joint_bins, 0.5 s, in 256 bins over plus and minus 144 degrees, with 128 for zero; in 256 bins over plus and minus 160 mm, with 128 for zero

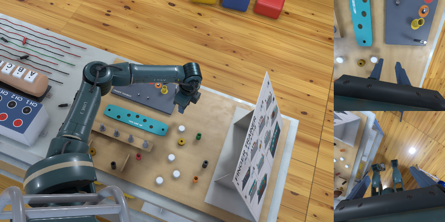R joints 118 37 -87 117 -61 97 -97, 335 -109 327, 0 0 -100, 0 -100 0, 110. L joints 83 65 -93 74 -91 81 -41, 493 478 92, 0 1 -100, 77 64 1, 34. Torso joints 355. Base. Camera 150 -115 1217, 21 45 -87, 95 -31 7

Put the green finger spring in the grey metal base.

128 128 128 128 128 128 128 255 126 120 128 132 126 126 140 78 129 128 128 128
